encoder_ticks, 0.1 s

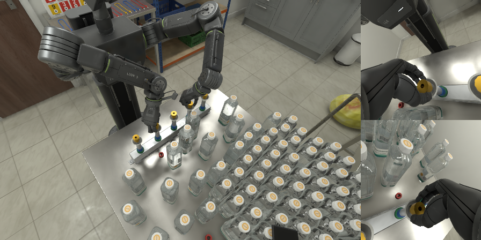R joints 135 4 -132 109 109 -70 140, 450 -43 169, -8 12 -99, 55 -82 -15, 27, tips 11 18 105, 20 57 105, 5 57 105, -8 35 48, -18 35 43. L joints 122 35 -131 96 144 -75 -108, 449 157 169, 12 8 -99, 82 55 14, 26, tips 14 -21 104, 20 -59 106, 5 -59 105, -8 -36 47, -18 -35 43. Torso joints 685. Base. Camera 831 -242 823, -43 38 -82, 64 77 3
3580,2092,548,3293,3283,1255,3641,27,11,18,105,20,57,105,5,57,105,-8,35,48,-18,35,43,3437,2446,562,3144,3692,1191,814,26,14,-21,104,20,-59,106,5,-59,105,-8,-36,47,-18,-35,43,685,0,0,2048

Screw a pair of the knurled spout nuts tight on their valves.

3551,2220,592,3402,3051,1344,3358,35,12,14,105,20,62,105,5,63,105,-8,35,51,-17,33,45,3431,2573,606,3245,3596,1366,1254,35,14,-16,104,20,-64,106,5,-64,105,-9,-35,47,-17,-33,45,686,0,0,2048
